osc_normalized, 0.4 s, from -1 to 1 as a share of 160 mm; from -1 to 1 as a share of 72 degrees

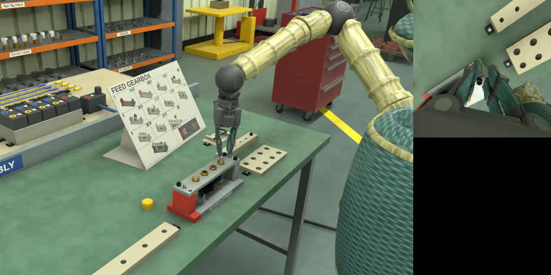R 588 39 931, 0 0 -100, -75 -66 0, 19. Base. Camera -39 1022 1527, 52 -73 -44, -80 -60 4

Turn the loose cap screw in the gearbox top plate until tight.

[0.037, 0.085, 0.005, 0.002, 0.004, 0.638, 0.66, 0.000, 0.000, 0.000]
